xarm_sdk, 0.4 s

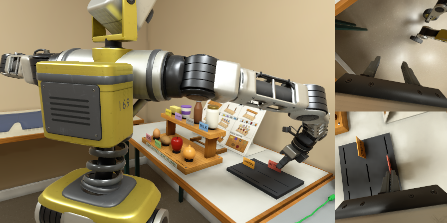R 467 -525 45, 31 36 -88, 76 -65 0, 1. L 360 311 143, 0 0 -100, -98 -19 0, 59. Base. Camera -445 -295 462, 93 28 -24, 30 -95 3
right.set_servo_cartesian([466.9, -525.3, 45.1, -179.9, -28.2, 49.4])
right.set_gripper_position(9)
left.set_servo_cartesian([360.4, 310.7, 143.1, -179.9, 0.1, -79.3])
left.set_gripper_position(454)
base.move(0.0, 0.0, 0.0)

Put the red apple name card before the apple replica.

right.set_servo_cartesian([432.3, -526.6, 95.0, -179.9, -27.8, 49.3])
right.set_gripper_position(1)
left.set_servo_cartesian([360.1, 310.9, 143.1, -179.9, 0.1, -79.3])
base.move(0.2, 0.0, 0.0)
